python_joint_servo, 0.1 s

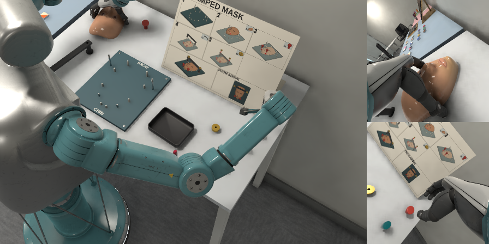R joints 56 44 -9 71 63 -87 -33, 588 -434 113, 0 0 -100, 87 50 0, 44, tips 15 17 124, 24 76 125, 6 76 125. L joints 89 22 -100 52 71 -108 148, 563 327 8, -2 4 -100, 48 -88 -4, 96, tips 15 23 118, 21 -110 122, 4 -113 122. Torso joints 279. Base. Camera -87 -738 1154, 38 38 -84, 72 -70 2
right.servo_j([0.974, 0.773, -0.164, 1.244, 1.095, -1.514, -0.570])
right.gripper.move(0.044)
right.move_thumb(0.015, 0.017, 0.124)
right.move_index(0.024, 0.076, 0.125)
right.move_middle(0.006, 0.076, 0.125)
left.servo_j([1.557, 0.392, -1.751, 0.905, 1.246, -1.879, 2.588])
left.gripper.move(0.096)
left.move_thumb(0.015, 0.023, 0.118)
left.move_index(0.021, -0.110, 0.122)
left.move_middle(0.004, -0.113, 0.122)
torso.move(0.279)
base.move(0.000, 0.000, 0.000)

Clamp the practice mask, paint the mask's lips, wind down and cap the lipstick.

right.servo_j([0.976, 0.772, -0.165, 1.242, 1.094, -1.514, -0.570])
right.move_middle(0.006, 0.076, 0.126)
left.servo_j([1.554, 0.389, -1.753, 0.899, 1.246, -1.876, 2.586])
left.move_thumb(0.015, 0.018, 0.121)
left.move_index(0.021, -0.104, 0.125)
left.move_middle(0.004, -0.107, 0.125)
